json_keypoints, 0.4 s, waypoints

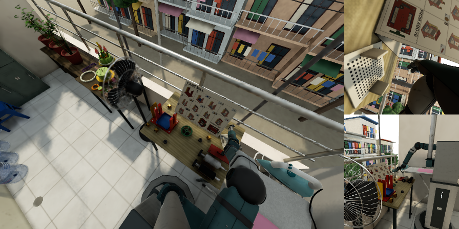R 139 725 61, 58 53 -62, -67 75 0, 96, tips 15 -35 107, 21 128 108, 4 129 110. Base. Head 125 61. Camera -98 227 895, -28 40 -87, 82 57 0
{"arm": {"points": [68.5, 661.4, 135.1, 177.3, 681.3, 60.6, 100.0, 767.8, 61.1], "thumb": [14.9, -35.1, 107.3], "index": [20.9, 128.3, 108.0], "middle": [4.1, 128.6, 109.9]}, "base": [0.0, 0.0, 0.000], "head": [2.182, 1.064]}

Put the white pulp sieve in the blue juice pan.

{"arm": {"points": [73.8, 665.5, 149.3, 169.5, 675.0, 57.0, 102.3, 768.7, 70.0], "thumb": [14.8, -21.2, 118.1], "index": [21.4, 108.7, 122.4], "middle": [4.1, 114.6, 121.3]}, "head": [2.180, 1.064]}
